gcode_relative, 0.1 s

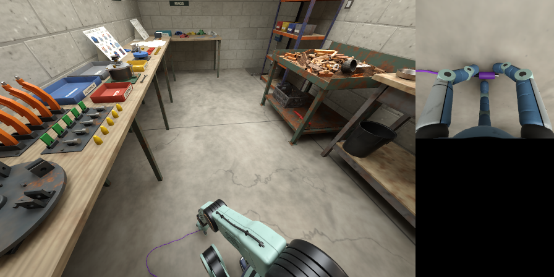R 369 36 16, 2 2 -100, -65 -76 -3, 33, tips 0 -21 147, 22 13 147, -24 13 147. Base. Camera 93 167 1268, 62 -38 -69, -52 -85 0

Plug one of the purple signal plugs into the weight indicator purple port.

G91 G1 X0.0 Y0.0 Z0.0 A0.0 B0.0 C0.0 S15.6
M100 (thumb) 0.0 1.6 0.0
M100 (index) -1.4 -0.5 -0.2
M100 (middle) -1.9 1.0 0.0
